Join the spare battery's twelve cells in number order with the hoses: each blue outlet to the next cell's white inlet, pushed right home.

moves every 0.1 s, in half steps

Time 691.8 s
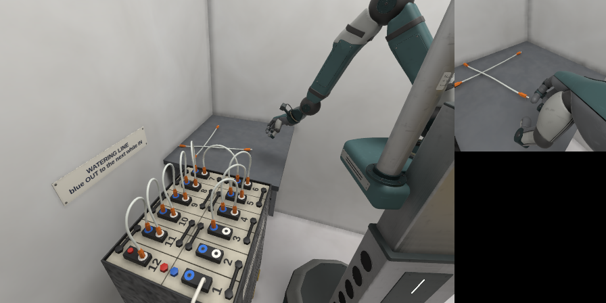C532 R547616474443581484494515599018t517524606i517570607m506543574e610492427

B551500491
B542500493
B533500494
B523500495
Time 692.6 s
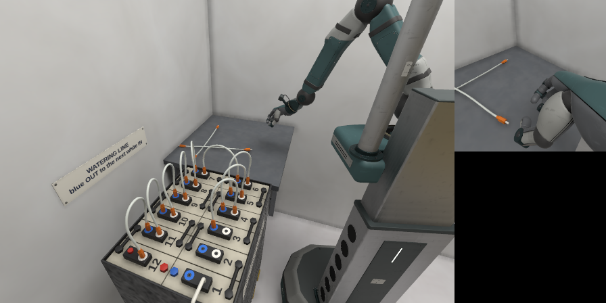C532 R552616498443581486496515599018t517524606i517570607m506543574e613492450

hold
hold
hold
hold
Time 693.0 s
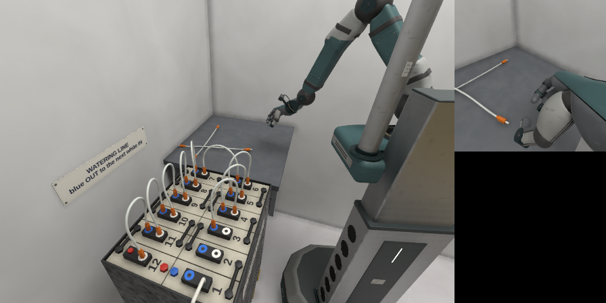C532 R552616498443581486497515599018t517524606i517570607m506543574e613492450

R491518504502498501500t500501500i500499500
R480540507505496503500t500506499i500495499m500500498
R466562513507494504500t500503500i500498500m500501500
R456574517510492503500t501507498i501494498m500500498
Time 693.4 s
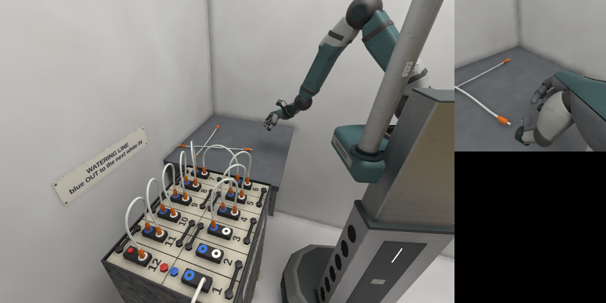C532 R548623500442580487494512599013t517528606i517567607m506543573e607498454

R454582518512490504500t500497501i500502501m500500501
R456584517513492505500m500500501
R467578514511494506500
R479568509509496505500
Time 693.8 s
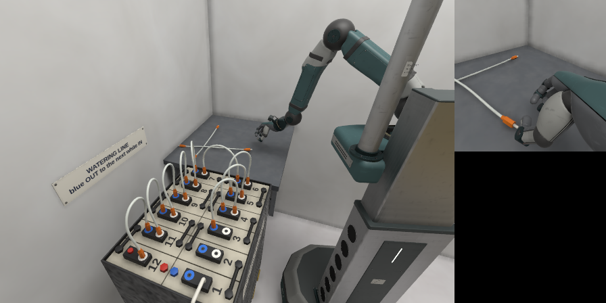C532 R539640503440580489488504599016t517525606i517569608m506543574e596515462

R488550505507496504500
R496534503505498503500
R500518500
hold
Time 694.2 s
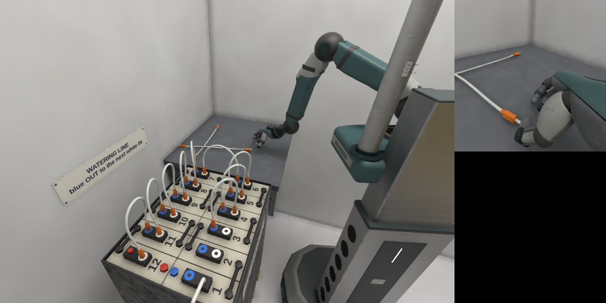C532 R537648504439579491486500599017t517525606i517569608m506544574e593523465

hold
hold
hold
R485504499500498500500
R469512494500494500500
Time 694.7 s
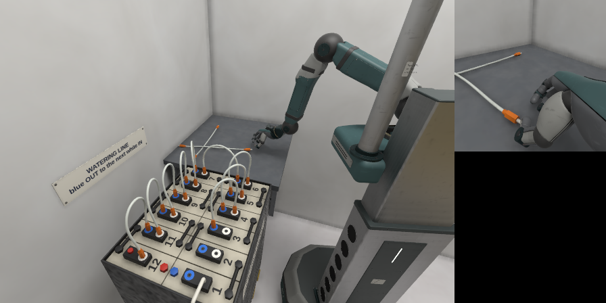C532 R535648503439579491485500599017t517525606i517569608m506544574e592524465

R459522491500494500500
R456526492500494500500
R469530494500494500500
R483530498
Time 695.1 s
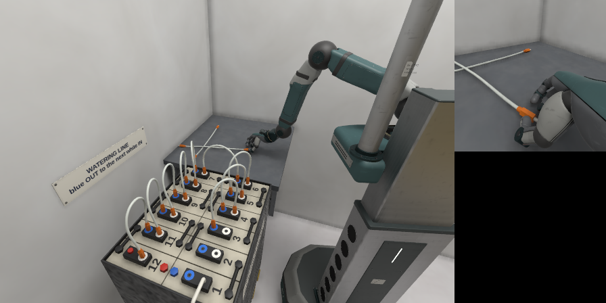C532 R528654502440579488481500598017t517525606i517569608m506544574e588530464

R494524499
R498516499
R500508500
hold
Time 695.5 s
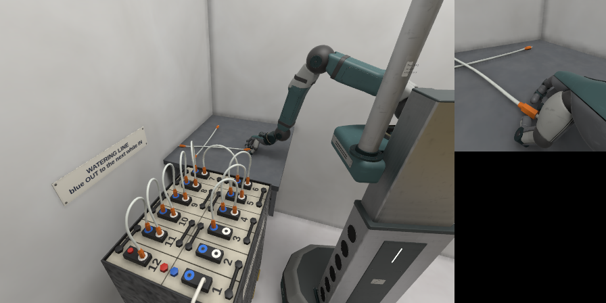C532 R527657502439579488481500598016t517525606i517569608m506544574e587533464

hold
Rt500505500i500495500
hold
Ri500495500
Ri501495500
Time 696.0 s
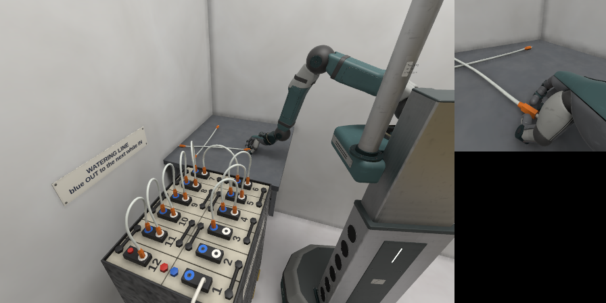C532 R527657502440579488481500598011t518529606i518565608m506544574e587533464

Rt499497500i500495500
Ri500495500
Ri500495500
Ri501495500
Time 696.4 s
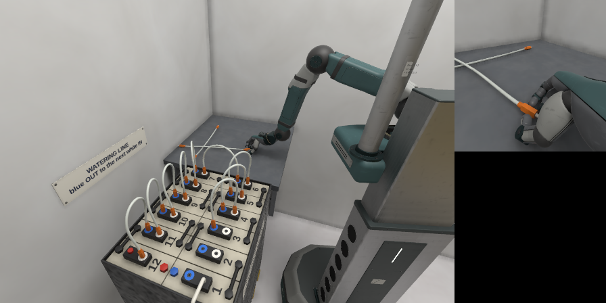C532 R527657502440579488481500598009t517527606i518560608m506544574e587533464

Ri501495500
Rt500504499i501496498
Rt501515495i502488492m500500498
Rt502524489i504481485m500500497
